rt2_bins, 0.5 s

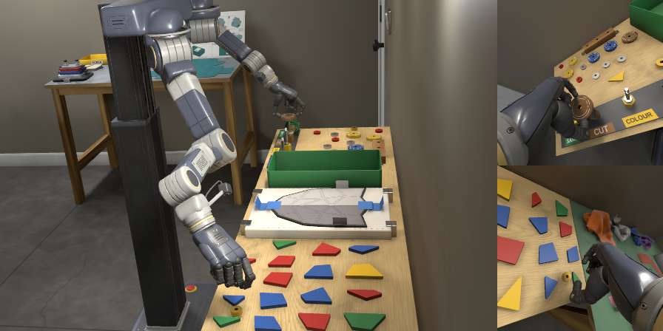R 299 -718 73, 0 0 -100, 81 -58 0, 24, tips 16 20 106, 17 74 108, 6 44 74, -10 40 66, -22 39 60. L 340 328 103, 1 -9 -100, -100 -7 0, 33, tips 15 -14 111, 16 -79 111, 7 -45 63, -10 -43 56, -22 -42 51. Base. Camera 537 -1763 775, -16 91 -38, 99 14 -8

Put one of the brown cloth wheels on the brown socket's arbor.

0 128 128 128 128 128 128 191 128 128 128 128 128 128 128 128 128 128 128 128 128 128 128 128 128 124 128 128 128 208 129 128 128 128 128 128 128 128 128 128 128 128 128 128 128 128 128 128
